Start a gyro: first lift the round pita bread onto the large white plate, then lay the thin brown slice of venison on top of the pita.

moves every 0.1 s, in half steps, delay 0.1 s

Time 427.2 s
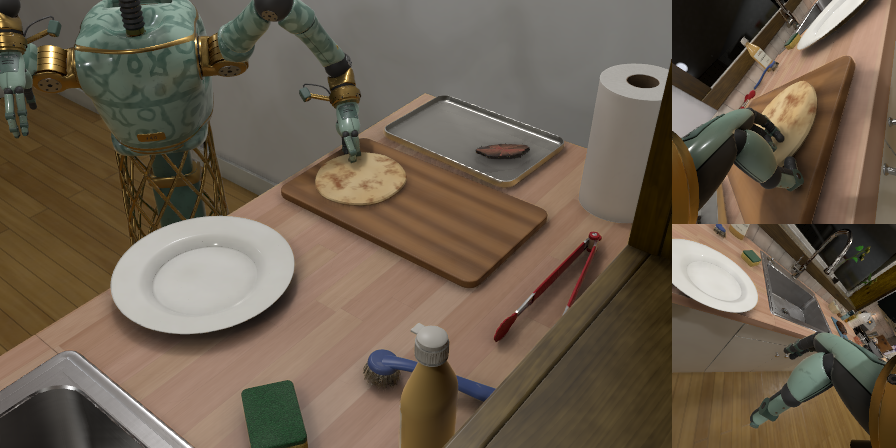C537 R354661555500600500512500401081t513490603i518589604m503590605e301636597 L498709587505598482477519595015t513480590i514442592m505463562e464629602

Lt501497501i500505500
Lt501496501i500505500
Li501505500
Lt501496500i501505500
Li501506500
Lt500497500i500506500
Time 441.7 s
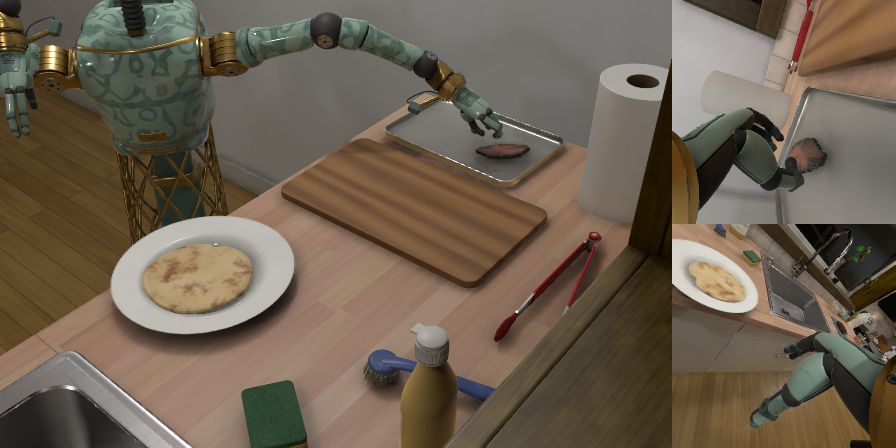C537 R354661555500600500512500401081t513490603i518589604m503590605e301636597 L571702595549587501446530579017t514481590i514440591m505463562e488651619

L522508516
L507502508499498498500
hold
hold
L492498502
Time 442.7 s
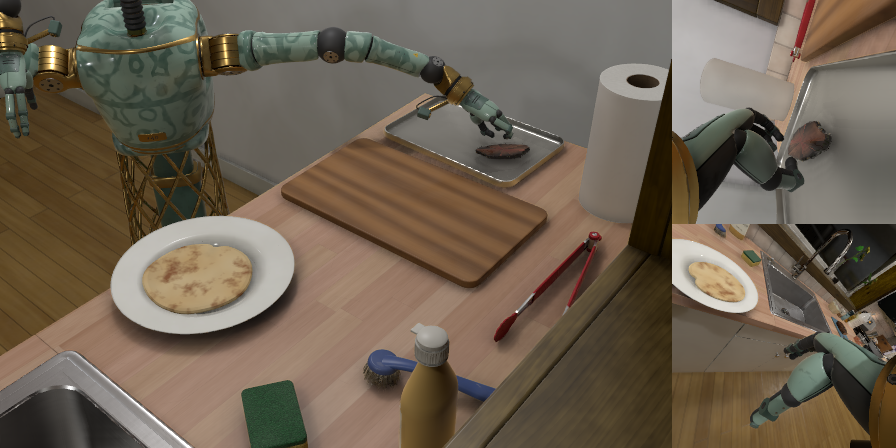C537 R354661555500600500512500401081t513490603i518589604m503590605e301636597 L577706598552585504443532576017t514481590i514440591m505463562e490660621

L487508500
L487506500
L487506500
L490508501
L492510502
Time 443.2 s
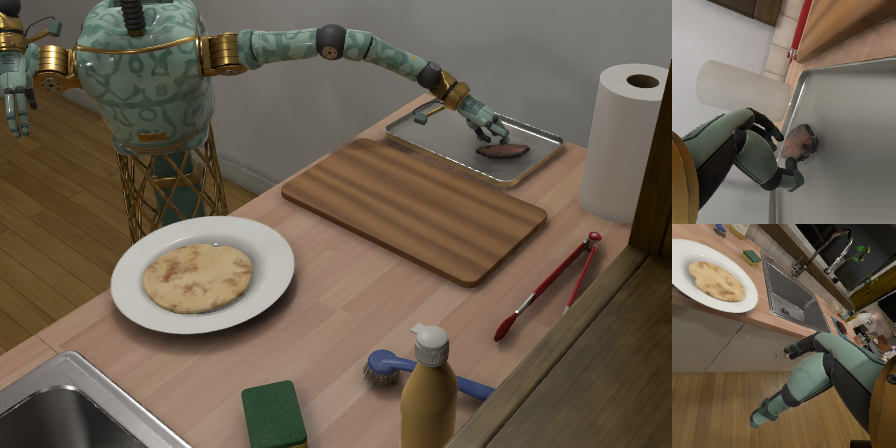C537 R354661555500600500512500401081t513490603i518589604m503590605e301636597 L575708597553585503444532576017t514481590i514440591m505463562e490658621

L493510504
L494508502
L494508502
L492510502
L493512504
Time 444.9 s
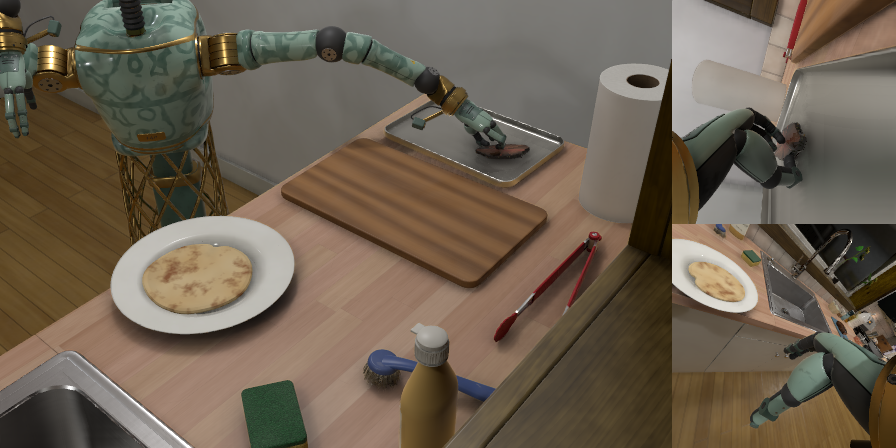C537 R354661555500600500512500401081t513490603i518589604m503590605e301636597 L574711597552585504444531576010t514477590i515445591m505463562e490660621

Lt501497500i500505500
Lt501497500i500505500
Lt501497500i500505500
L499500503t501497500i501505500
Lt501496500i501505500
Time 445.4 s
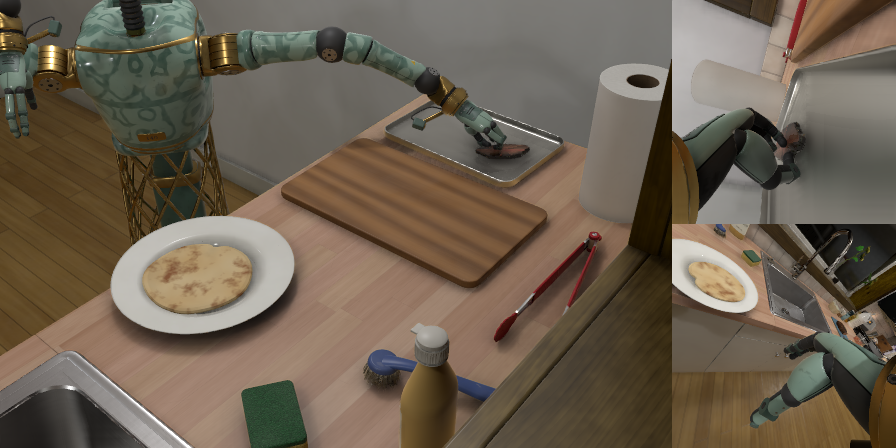C537 R354661555500600500512500401081t513490603i518589604m503590605e301636597 L574711597552585504444531576004t514474590i515452592m505463562e490660621

Lt501496500i501505499
Lt501496500i501506499
Lt501495500i500501499
Lt501499499i500502499
Lt501497498i501504497m500500499
Lt501495497i501507496m500500497
Lt501493497i501508496
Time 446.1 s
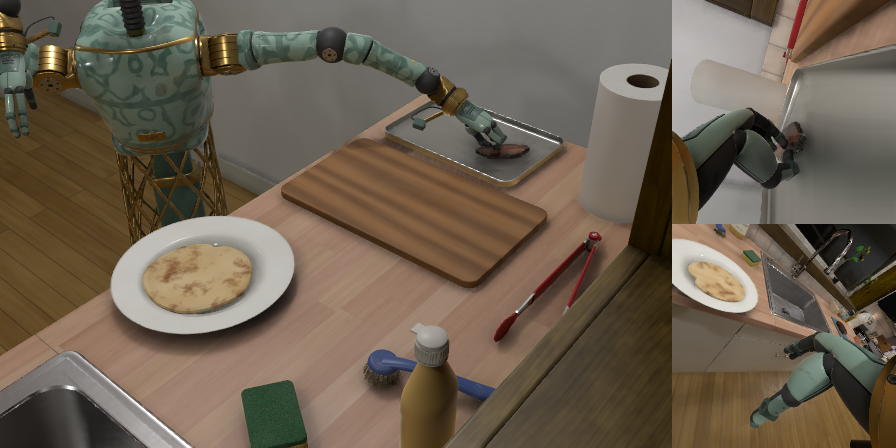C537 R354661555500600500512500401081t513490603i518589604m503590605e301636597 L575711597552585504444532576000t515471590i516455592m505463562e490660621

Li501507496m500500497
Lm500500497
hold
Lm500500497
hold
Lm500500497
hold
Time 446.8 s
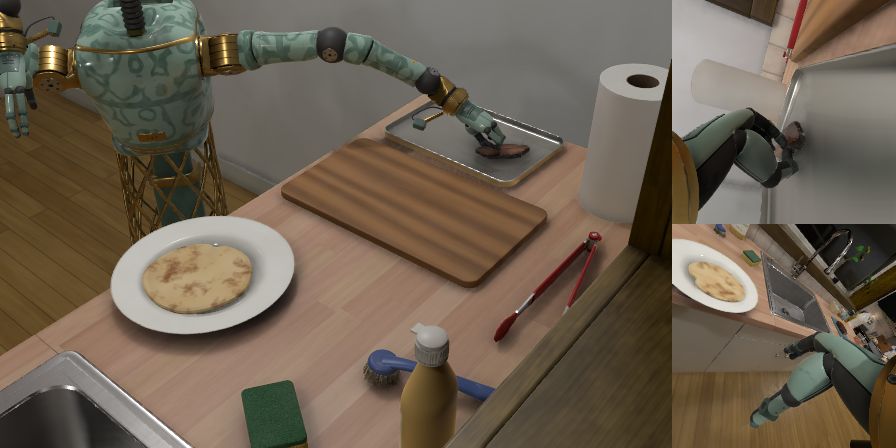C537 R354661555500600500512500401081t513490603i518589604m503590605e301636597 L575711597552585504444532576000t515469590i516457591m506463556e490660621

L496490501m500500498
L494476502m500499498
L491460499500502500500t501495498i501506497
L486446496498504501500
L479432494499504503500t501495498
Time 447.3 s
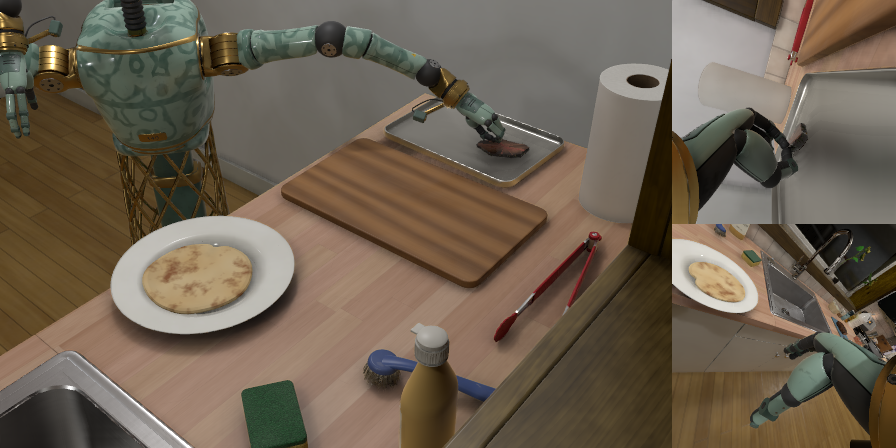C537 R354661555500600500512500401081t513490603i518589604m503590605e301636597 L574705596552585503444531577000t514469589i517458591m506462553e490656620

L472420490499504503500t501494498i501506496
L461424481499506503500
L449434470499508503500
L436450461499508503500
L428470456497510505500
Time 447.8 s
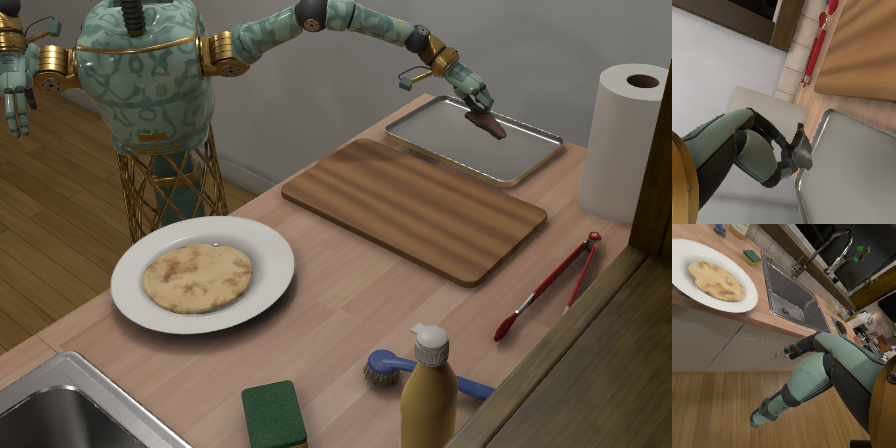C537 R354661555500600500512500401081t513490603i518589604m503590605e301636597 L564685590550587498448531580000t514468590i516458592m506462553e482640615

L422486451497512505500e457456488
L421496449499512504500e459462490
L422500451499512504500
L421500449497514505500
L419500450497514505500
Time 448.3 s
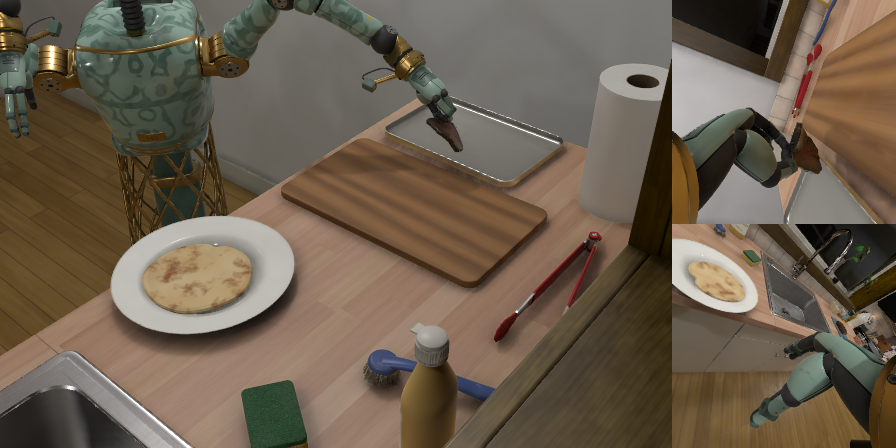C537 R354661555500600500512500401081t513490603i518589604m503590605e301636597 L544683575546588492456531584000t514468590i516458591m506462553e469627611

L419502450499512504500
L421500449500512506500
L421500449498514507500
L422500451497514505500
L422500451499512504500
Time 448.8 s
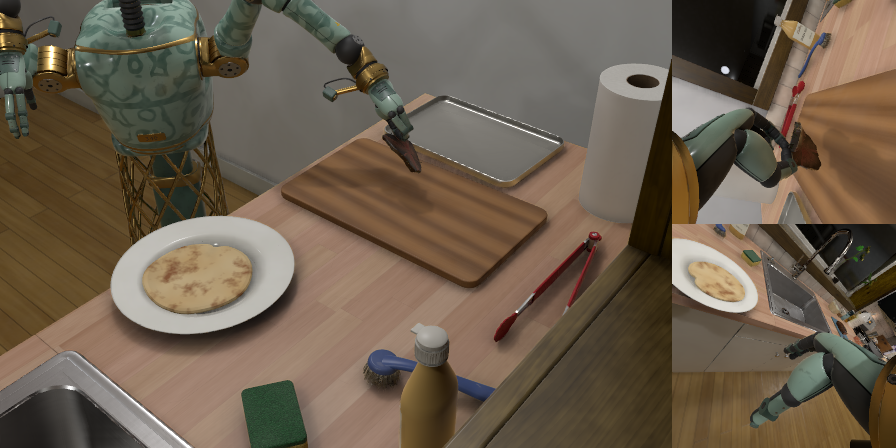C537 R354661555500600500512500401081t513490603i518589604m503590605e301636597 L522683560541590486465530589000t514468590i516458591m506462553e457622607

L422500451499512504500
L422500451497514505500
L422502451497514505500
L422502451497512505500
L424500450499514504500
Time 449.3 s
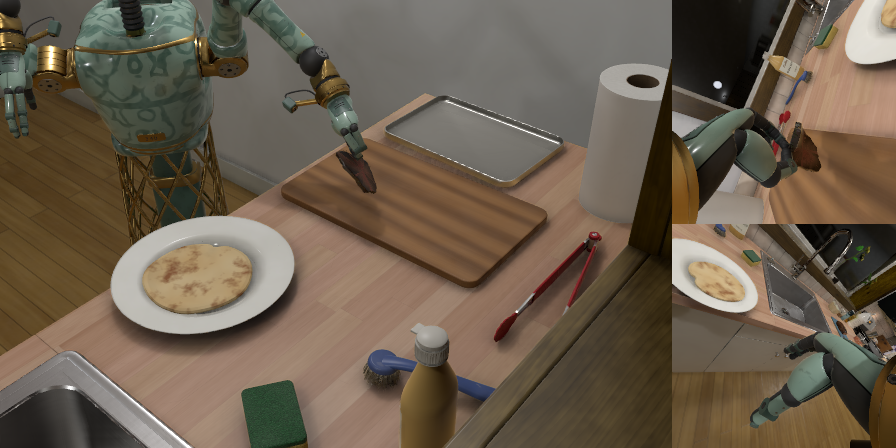C537 R354661555500600500512500401081t513490603i518589604m503590605e301636597 L500683545536591480475530592000t514468590i516458591m506462553e445620602

L424500450499514504500
L424502450498514507500e474508483
L426502450498514507500e478510484
L426502450497514505500e485510486
L424502450497514505500e490510487
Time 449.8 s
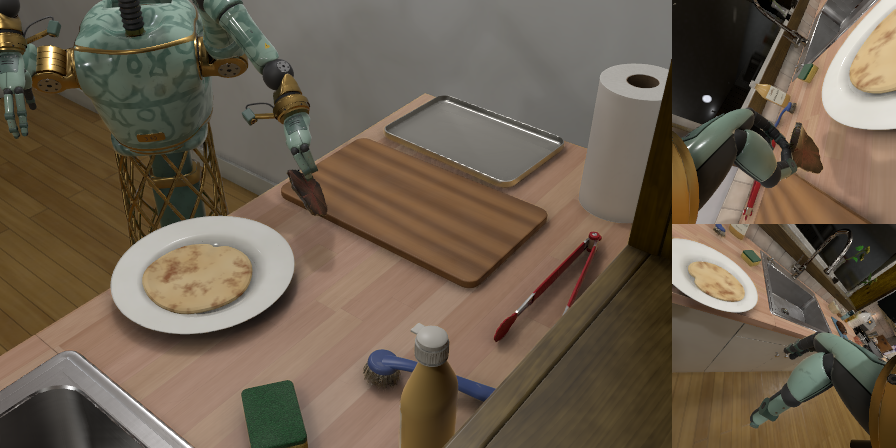C537 R354661555500600500512500401081t513490603i518589604m503590605e301636597 L479683529529593476485529594000t514468590i516458591m506462553e436621599

L424502450499514504500e496512487
L426502452499514504500e506512486
L426504452497514505500e524512484
L426502452497514505500e549516483
L431502452497514505500e558526478
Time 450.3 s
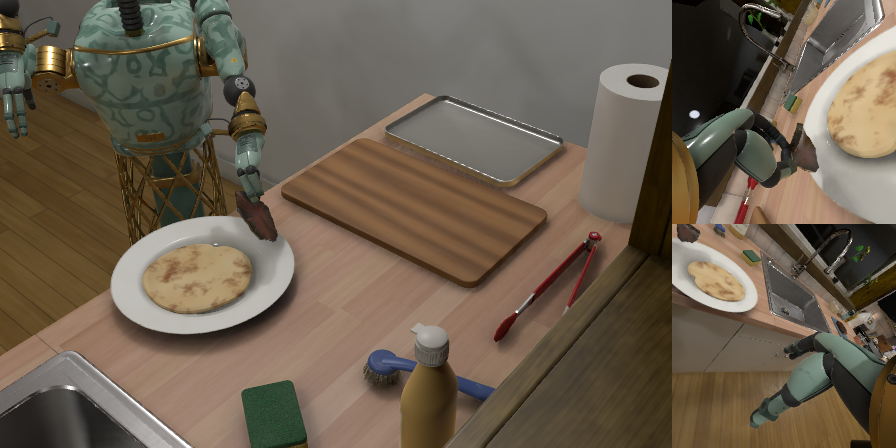C537 R353661555500600500512500401081t513490603i518589604m503590605e301636597 L457684514522593472497530595000t514468590i516458591m506462553e436623596

L436500457497512505500e545534471
L442500461497510505500
L448502466499510504500
L454502472499510503500
L459502477499508503500
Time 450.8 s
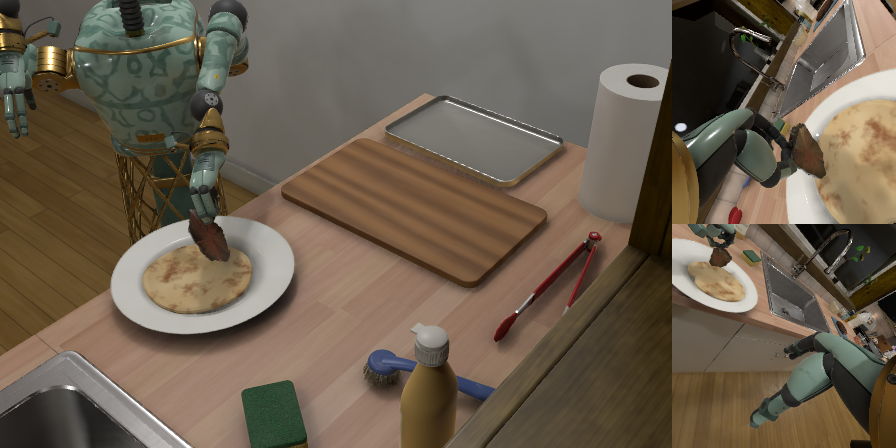C537 R354661555500600500512500401081t513490603i518589604m503590605e301636597 L440684501515594469505530595000t513468590i516458591m506462553e444631590

L465502482499508503500
L472502486499506503500
L486502494
L496500501498502501500
hold
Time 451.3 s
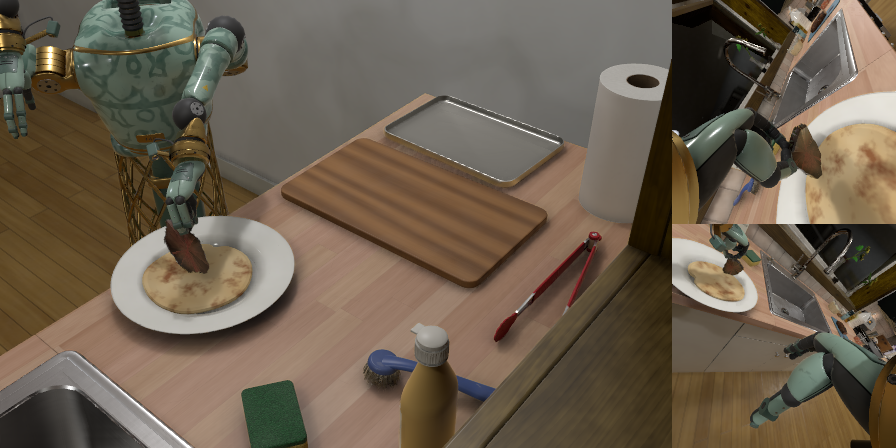C537 R353661555500600500512500401081t513490603i518589604m503590605e301636597 L433685496513594468509531595000t513468590i516459591m506462553e443637585

L502500508
hold
hold
hold
hold
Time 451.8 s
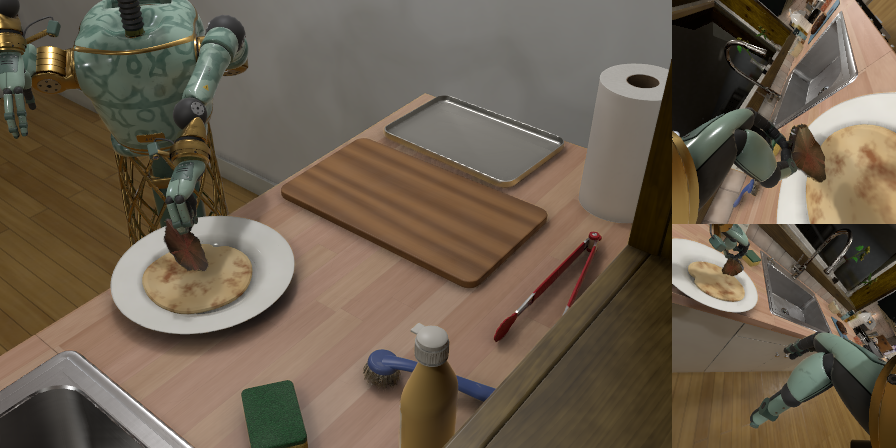C537 R353661555500600500512500401081t513490603i518589604m503590605e301636597 L432684496512594468510531594000t513468590i516459591m506462553e443637585

hold
hold
hold
L502500506
hold
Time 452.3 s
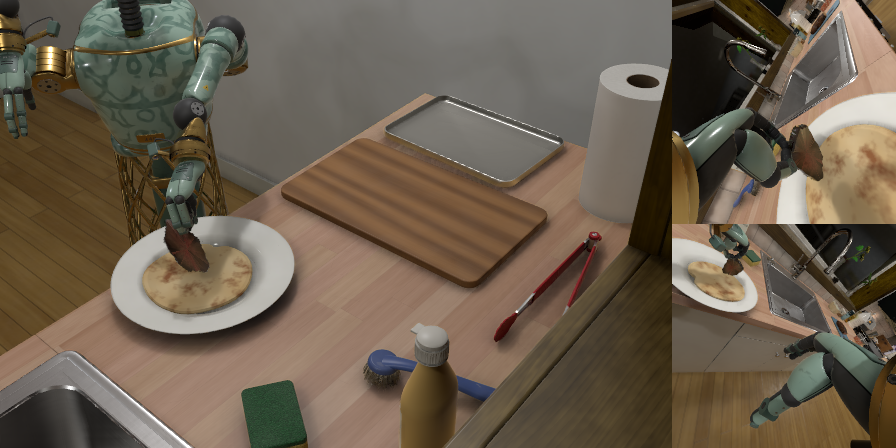C537 R353661555500600500512500401081t513490603i518589604m503590605e301636597 L432685496512594468510531594000t513468590i516459591m506462553e443637585

hold
L489510499
L478522496
L477538501503500501500
L481548508506500500500
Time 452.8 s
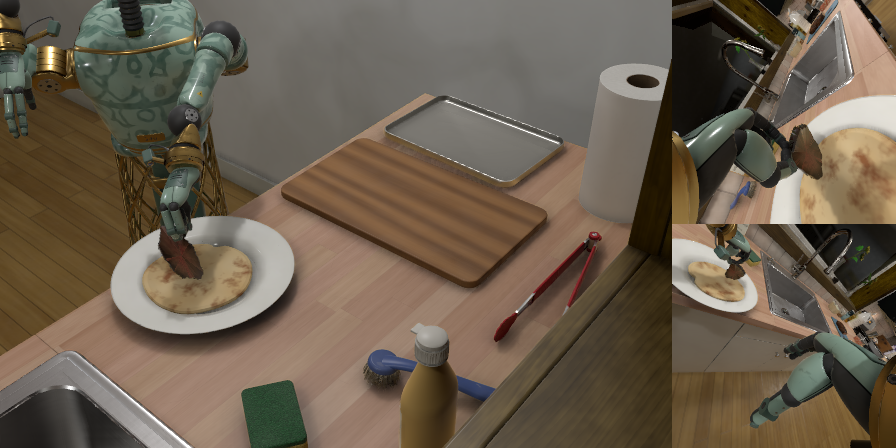C537 R353661555500600500512500401081t513490603i518589604m503590605e301636597 L429688494512594468510531595000t513468590i516459591m506462553e441639583

L492552521508500500500
L501550531508500500500
L506544534508500500500
L506538534508500500500
L504530528508500500500
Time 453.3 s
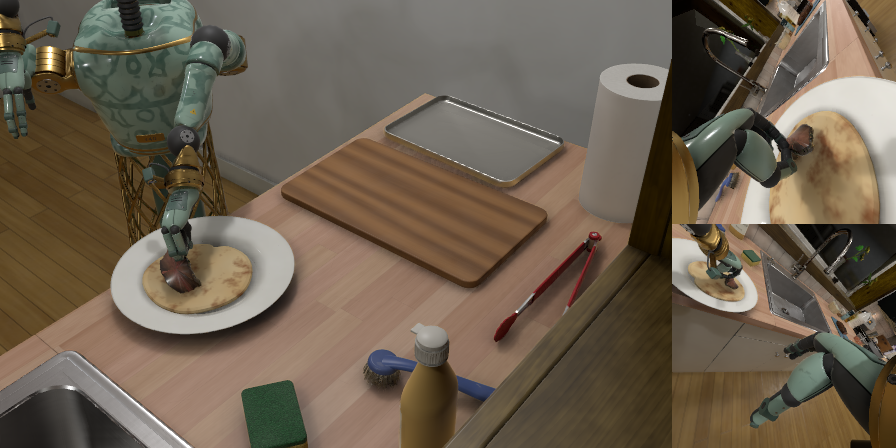C537 R353661555500600500512500401081t513490603i518589604m503590605e301636597 L428701500512596475510523597000t514468590i516459591m506462553e436640582

L501524523t502494497
L501514516502500499500
hold
hold
hold
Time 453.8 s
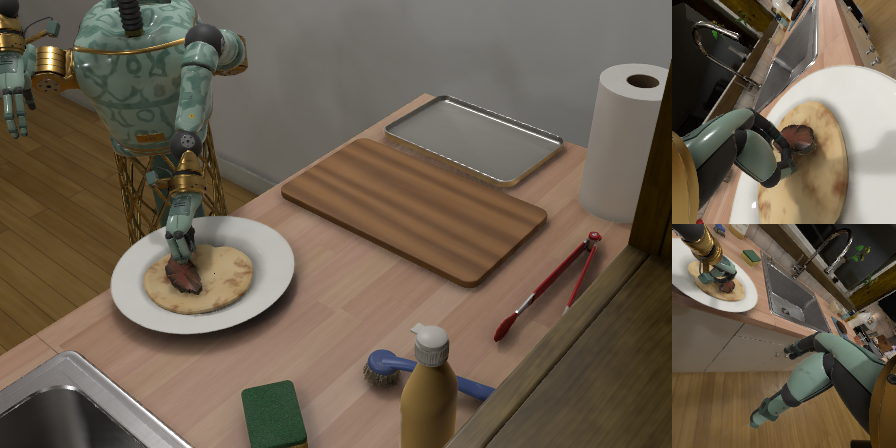C537 R353661555500600500512500401081t513490603i518589604m503590605e301636597 L428705503513597479510520597000t514468590i516459591m506462553e434640583

hold
hold
hold
L500502508
hold
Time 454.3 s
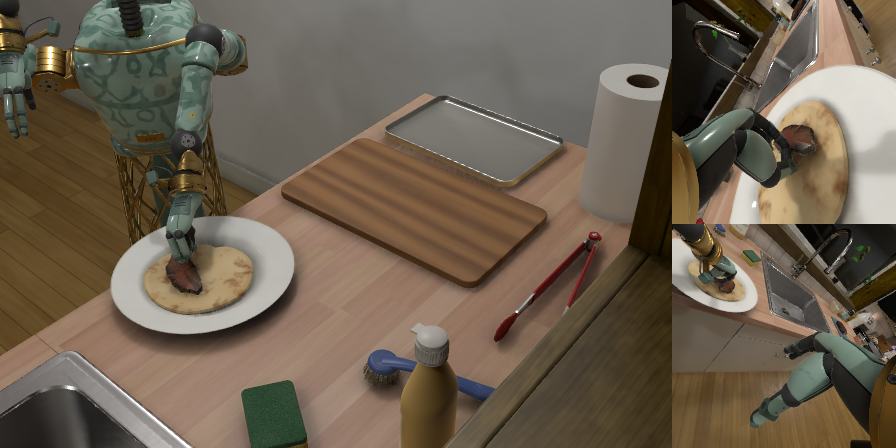C537 R353661555500600500512500401081t513490603i518589604m503590605e301636597 L428705503513597479510520597000t514468590i516459591m506462553e434640583

hold
hold
Lt502496499i501503498m500500501
L502500508t501506502i499491501m500500502
Lt499515502i497479501m500500506
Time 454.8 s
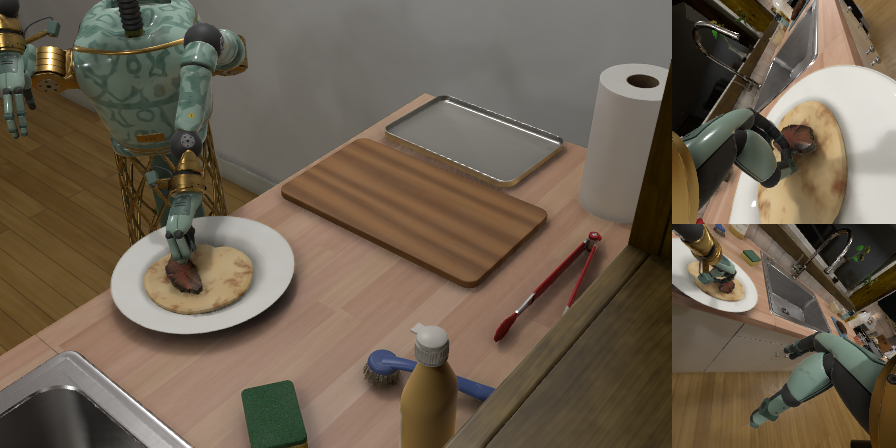C537 R353661555500600500512500401081t513490603i518589604m503590605e301636597 L428705503513597479510520597000t514468590i517458591m506462553e433639583

L500500506t498519500i497477500m500501509
Lt498515500i497482499
Lt500509500
Lt500504499i499496500
hold
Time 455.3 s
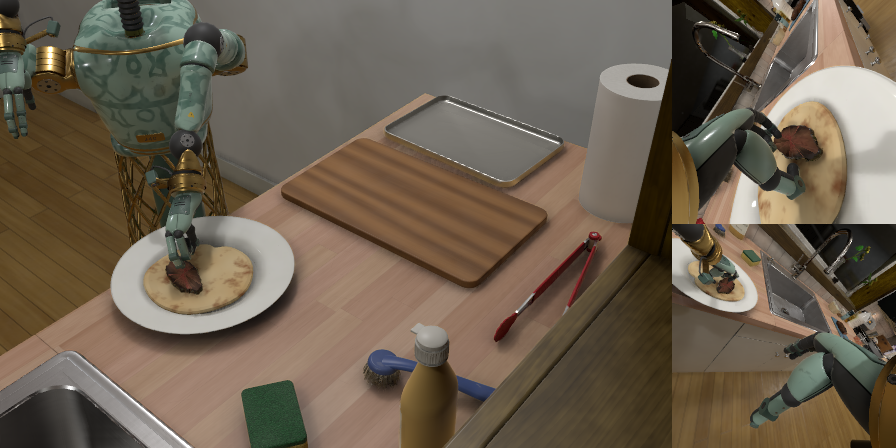C537 R353661555500600500512500401081t513490603i518589604m503590605e301636597 L428705503513597479510520597027t513488592i513433591m506463562e433639583

hold
L502500508
L503498510
L502496512
L502490512
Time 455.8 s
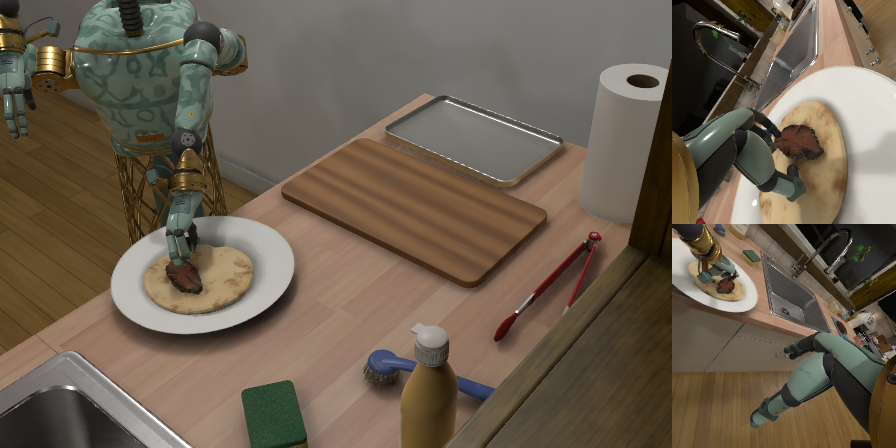C537 R353661555500600500512500401081t513490603i518589604m503590605e301636597 L428705504513597479510520597029t513489590i513432592m506463562e433639583

L502478512
L505464515e536486510
L508454525e539478517
L513446536e532466528
L517440547e528460537
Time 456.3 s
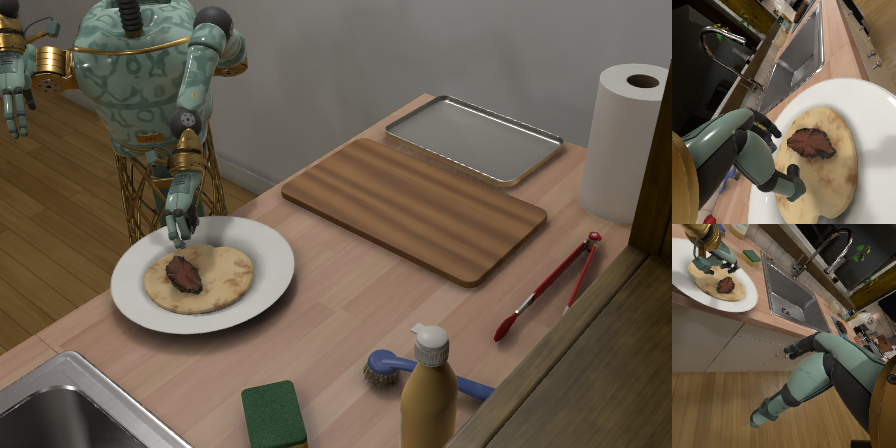C537 R353661555500600500512500401081t513490603i518589604m503590605e301636597 L429695507513597478510520597029t512489590i513432592m506463562e438633587

L518444551e528462542
L518454551e527468540
L517462547e526476536
L516470539e524484530
L514476531e520490523
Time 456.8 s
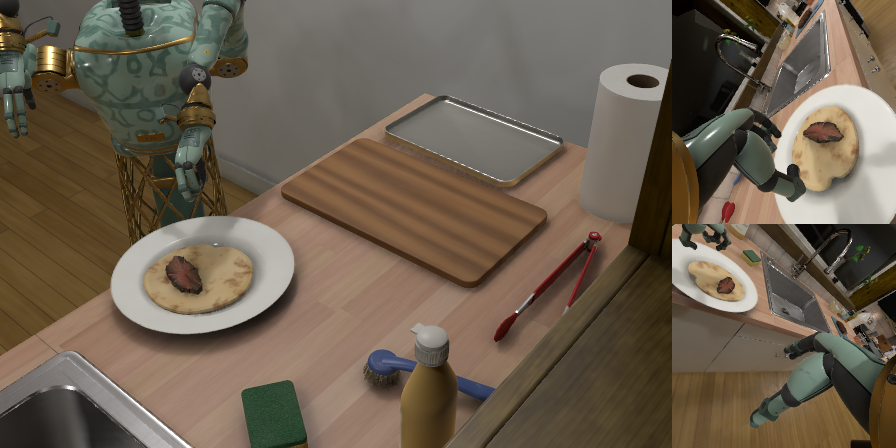C537 R353661555500600500512500401081t513490603i518589604m503590605e301636597 L433681520513597478510521597029t512489590i513432592m506463562e445622600

L510482524e515492516
L507490517e511496507
L505496509e506502500
Le503504495
hold
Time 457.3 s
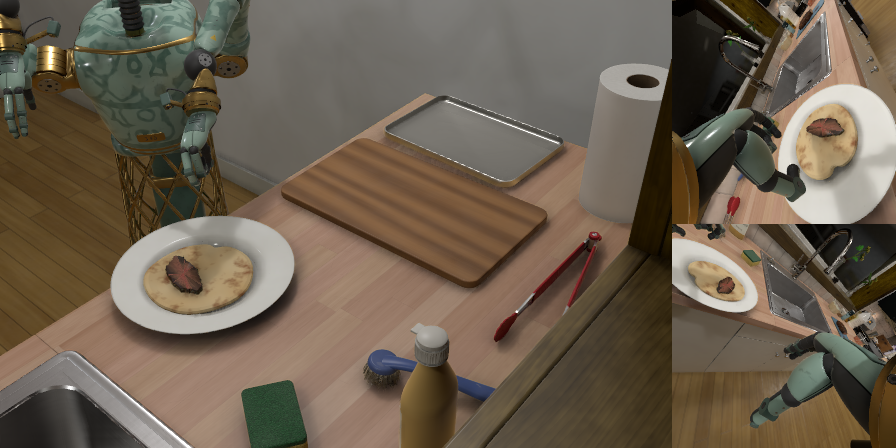C537 R354661555500600500512500401081t513490603i518589604m503590605e301636597 L435678524513597479510520597029t512489590i513432592m506463562e448619605

hold
hold
hold
L503500501
hold
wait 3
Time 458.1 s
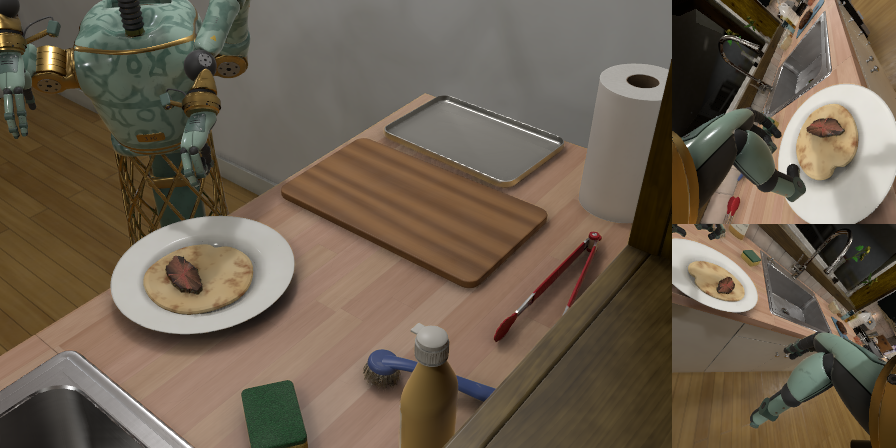C537 R353661555500600500512500401081t513490603i518589604m503590605e301636597 L435678524513597479510520597029t512489590i513432592m506463562e448619605

hold
hold
hold
hold
hold
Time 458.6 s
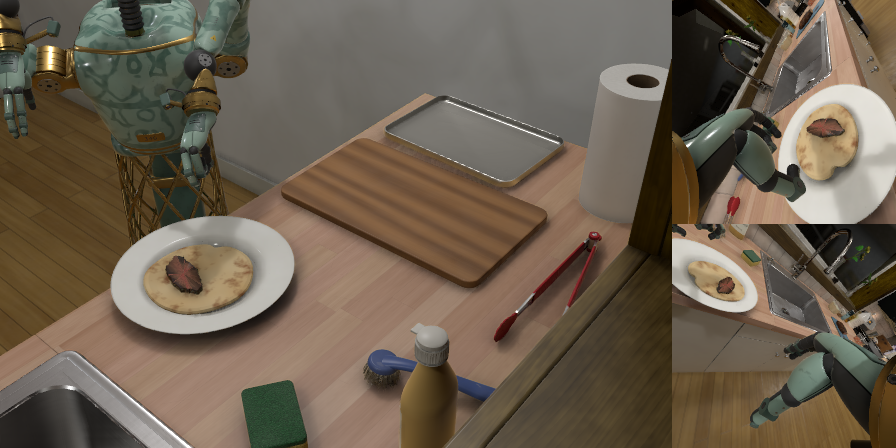C537 R353661555500600500512500401081t513490603i518589604m503590605e301636597 L435678524513597479510520597029t512489590i513432592m506463562e448619605

done
